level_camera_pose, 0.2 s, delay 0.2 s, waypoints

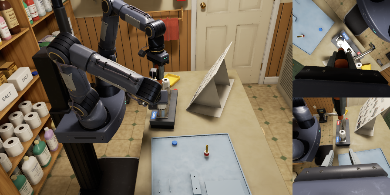R -19 583 810, 6 71 70, 100 0 -9, 48. L 5 567 1002, 0 100 0, -59 0 81, 29. Base. Camera 867, -6 57 82, 100 10 0
R495646453506571570600500491048 L501642501500600500441500581029 B500500500

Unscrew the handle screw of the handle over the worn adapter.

L502642501500600500491500600000 B500501500
